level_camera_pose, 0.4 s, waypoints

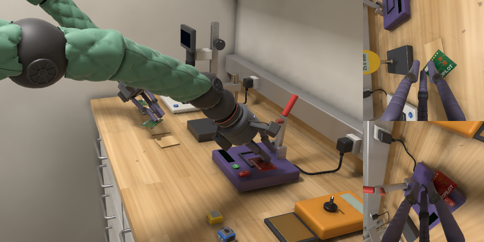R 201 442 810, 64 73 26, -7 39 -92, 18. L -72 463 1082, 64 69 -34, -71 36 -60, 20. Camera 539, 0 41 91, 100 0 0
R550610453564573526493539408018 L482616521564569466429536440020

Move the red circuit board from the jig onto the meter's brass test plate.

R556611421564573526493539408017 L506610496574566488453538420018
